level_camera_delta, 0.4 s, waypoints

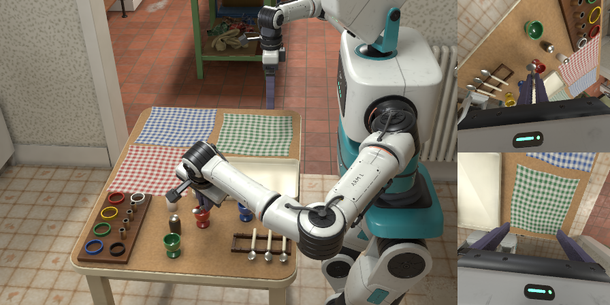R 98 848 1518, 0 100 0, 9 0 100, 128. L -98 885 1032, -3 88 47, -77 -32 55, 8. Base. Camera 1017, -3 58 82, 100 5 0

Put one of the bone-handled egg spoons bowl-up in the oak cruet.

R500500500 L449492527479533536497 B500500500
